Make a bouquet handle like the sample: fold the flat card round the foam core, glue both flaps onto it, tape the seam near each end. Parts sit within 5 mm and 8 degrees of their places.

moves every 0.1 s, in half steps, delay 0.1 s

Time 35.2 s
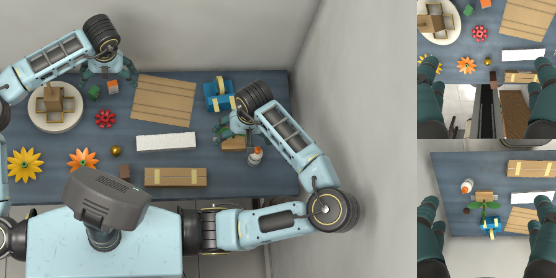C569 R543905405500600500400500496112t519434631i519566631m481566631r481434631e580841339 L458903442500600500600500504111t519566631i519434631m481434631r481566631e396860398

R498498497 L498498497
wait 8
L498500497t500499500i500501500m500501500r500499500
L497506492500494500500t500488500i500512500m500512500r500488500
L495516486500488500500
L492530479503472500500t500489500i500511500m500511500r500489500
L488542469503458500500t500489500i500511500m500511500r500489500
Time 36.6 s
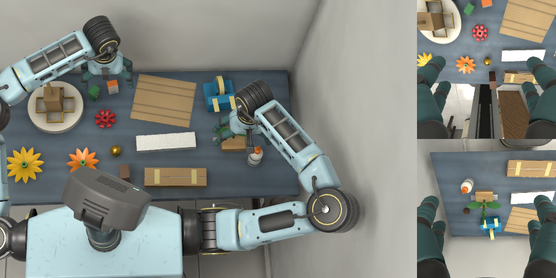C569 R543905405500600500400500496112t519434631i519566631m481566631r481434631e580841339 L457905441500600500600500509092t519554631i519445631m481445631r481555631e395861398

L485554462504440502500t500489497i500511499m500511499r500489499
L484562455504424502500t500489493i500511495m500511495r500489495
L483564453504414502500t500485485i500511488m500511488r500488488
L486562453506408501500t500485483i500516482m500516482r500484482
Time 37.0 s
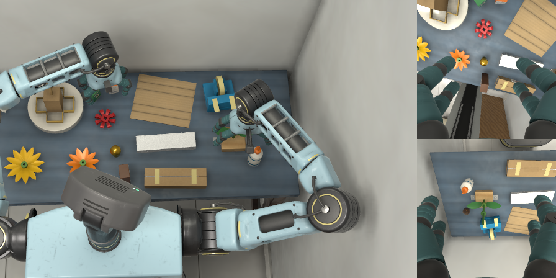C569 R543905405500600500400500496112t519434631i519566631m481566631r481434631e580841339 L455914435498600502590501543063t519538624i519459627m481459627r481541627e389863397

L487560455506406501500t500488487i500514485m500514485r500486485
L485558456507404500500t500492491i500511488m500511488r500489488
L487558458507404500500t500498497i500508493m500508493r500492493
L485558459506402498500t500497498i500502497m500502497r500498497
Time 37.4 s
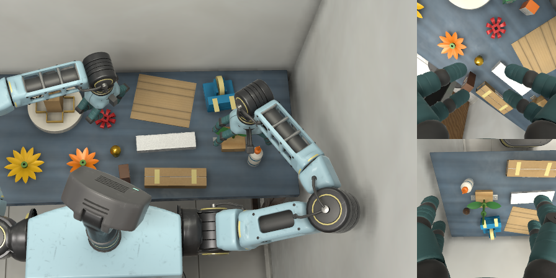C569 R543905405500600500400500496112t519434631i519566631m481566631r481434631e580841339 L454923429496600505559498581035t519525610i519474611m481474611r481526611e385865396

L487558458508404497500i500503498m500503498r500497498
L485560456508404497500t500498499
L484562455508406497500t500495497i500508496m500508496r500492496e486512498
L483564453508408497500t500498499i500502499m500502499r500498499e489512498
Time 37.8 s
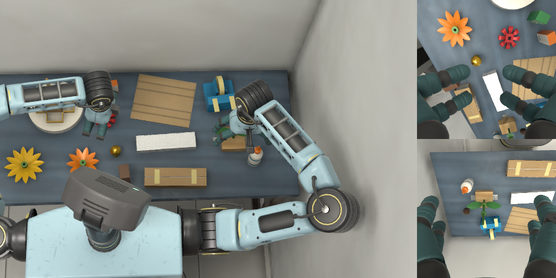C569 R543905405500600500400500496112t519434631i519566631m481566631r481434631e580841339 L452933423495600507513494599029t519523608i519477609m481477609r481522609e382867396

L484562455508416497500t500501500i500499500m500499500r500501500
L485558456508428497500
L489548464506448498500t500501501i500498501m500498501r500502501
L492536471503464498500
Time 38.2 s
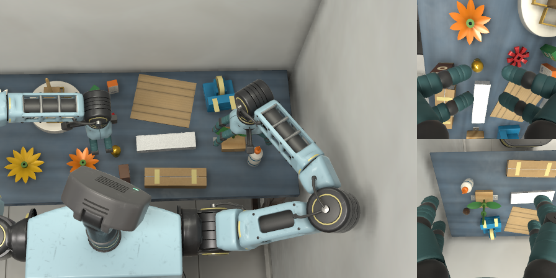C569 R543905405500600500400500496112t519434631i519566631m481566631r481434631e580841339 L450942416493599508473490596030t519523608i519477609m481477609r481523609e381869396

L494522482502480499500
hold
hold
hold
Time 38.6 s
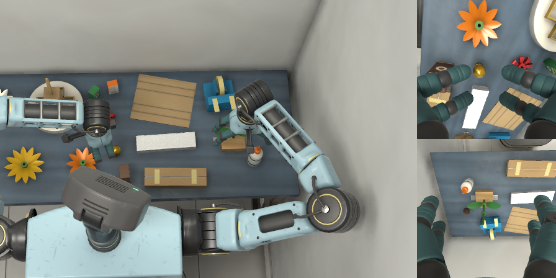C569 R543905405500600500400500496112t519434631i519566631m481566631r481434631e580841339 L449945414493599508464490593030t519523609i519477609m481477609r481523609e380870396

hold
hold
hold
L496498498
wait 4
B503501496
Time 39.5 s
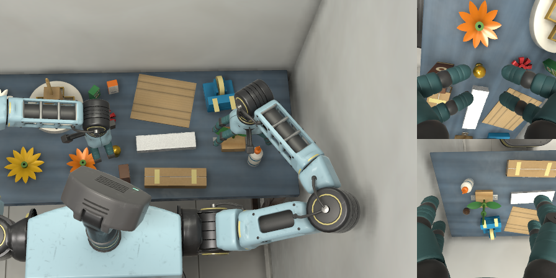C569 R543905405500600500400500496112t519434631i519566631m481566631r481434631e580841339 L449945414493599508464490593030t519523609i519477609m481477609r481523609e380870396

B510506483
B521512466
B532517449
R495500506 B541520437
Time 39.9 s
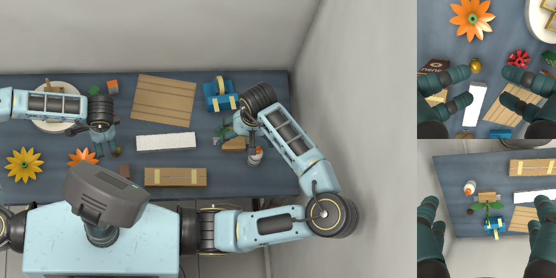C569 R546905405500600500400500504112t519434631i519566631m481566631r481434631e577841337 L453944422493599509472489595030t519523609i519477609m481477609r481523609e382871410

B545522431
B544522431
B539519438
B532516449
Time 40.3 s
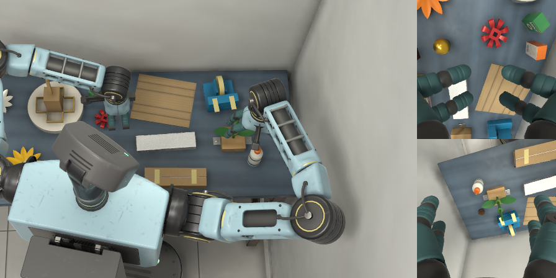C569 R552906407500600500403500523112t519434631i519566631m481566631r481434631e570841332 L464945441495599510491490599030t519523609i519477609m481477609r481523609e393870441

B522511465
B510506483
hold
hold
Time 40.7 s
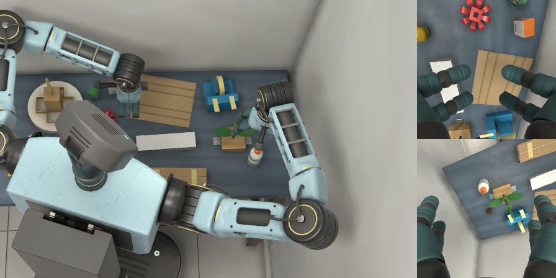C569 R555906406500600500404500530112t519434631i519566631m481566631r481434631e568841330 L469945446496599510497490599030t519523609i519477609m481477609r481523609e398870451

hold
hold
hold
hold
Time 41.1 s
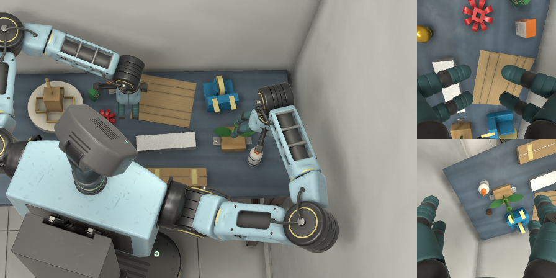C569 R555906406500600500404500529112t519434631i519566631m481566631r481434631e568841331 L469945445496599510497490599030t519523609i519477609m481477609r481523609e398870451

hold
hold
hold
R500498500502504503500
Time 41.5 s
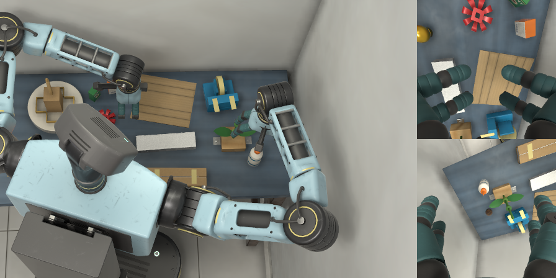C569 R555905406500600500404500530112t519434631i519566631m481566631r481434631e568841331 L469944445496599510497490599030t519523609i519477609m481477609r481523609e398870451

R501496502506508508500
R504494502511516515500e516536481
R505494506515522521500e524558475
R503494510520526530500e531580475
